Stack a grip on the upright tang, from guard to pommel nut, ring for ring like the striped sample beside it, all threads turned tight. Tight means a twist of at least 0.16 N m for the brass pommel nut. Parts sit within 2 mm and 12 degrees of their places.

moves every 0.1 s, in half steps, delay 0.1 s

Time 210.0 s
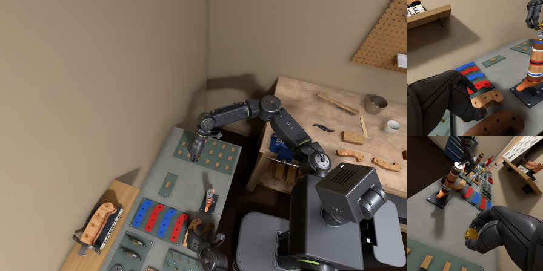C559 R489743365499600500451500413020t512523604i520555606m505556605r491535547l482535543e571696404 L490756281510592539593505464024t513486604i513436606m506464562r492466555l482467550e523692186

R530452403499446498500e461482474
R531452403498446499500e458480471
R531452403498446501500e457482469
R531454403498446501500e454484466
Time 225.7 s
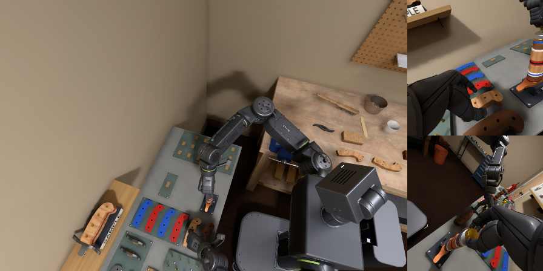C559 R503731319503600503477503403019t511524605i520555605m505557605r492534549l482533544e557683391 L490756280510592539593505464024t513486604i513436606m506464562r492466555l482467550e523692185

R503498497499646504500m500490496
R505498496499644504500l500501499e519394452
R505498496499644504500
R503498497501648504500t505524491i498488496r499501499
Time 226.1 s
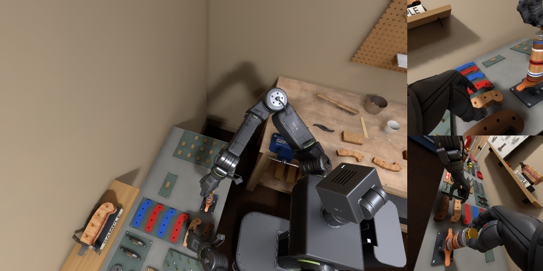C559 R504731319504600502415504447019t511525605i520556606m505558605r492535547l482535543e564666389 L490756280510592539593505464024t513486604i513436606m506464562r492466555l482467550e523692186

R501496498503654503500
R502496499504658505500e449436371
R502496499506644505500t505518494i499490497m499491497r500501500e454438361
R502496499503568503500t501506498i500497499m500497499r501500500
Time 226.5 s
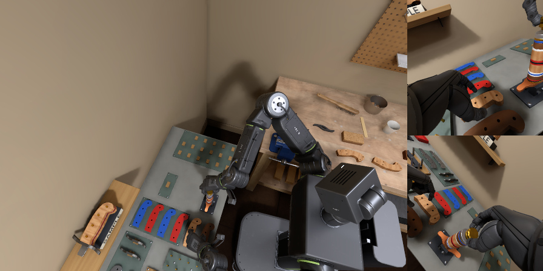C559 R503731318504600499403504523019t511525605i520556605m506558605r491535547l482535543e560656376 L489756280510592539593505464024t513486604i513436606m506464562r492466555l482467550e523692186

R504496501501478502500t499500500i500501500m500501500e514490504
R505498503498402501500t500499500m501501500r500499500
R506498505498364501500t500499500i499502500m500502500
R506500505498350501500t500498500i499502500m500502500e541560609
